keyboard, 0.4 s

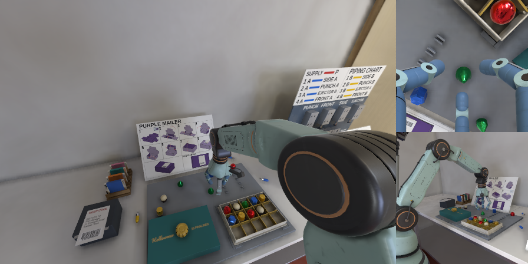R 87 523 420, 0 100 -1, -89 0 -46, 49, tips 0 -33 147, 28 16 147, -28 16 147. Base. Camera 1460, 0 51 86, 100 0 0

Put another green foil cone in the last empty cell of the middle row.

> a23 f13 w11 x1
